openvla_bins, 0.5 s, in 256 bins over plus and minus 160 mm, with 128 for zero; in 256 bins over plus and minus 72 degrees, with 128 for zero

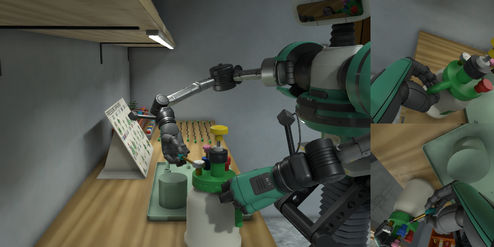R -13 91 973, 46 23 -86, -3 97 25, 4, tips 15 38 123, 25 58 125, 4 57 124, -10 43 56, -22 42 51. L 111 151 737, -13 40 91, 95 -21 23, 10, tips 14 -34 124, 23 -59 125, 6 -58 125, -10 -43 56, -22 -42 51. Base. Camera 474, 1 -98 -20

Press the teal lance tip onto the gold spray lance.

131 129 122 128 128 128 0 128 128 128 128 128 128 128 128 128 128 128 128 128 128 128 126 128 132 128 128 128 0 128 127 128 128 128 128 128 127 128 128 128 128 128 128 128 128 128 128
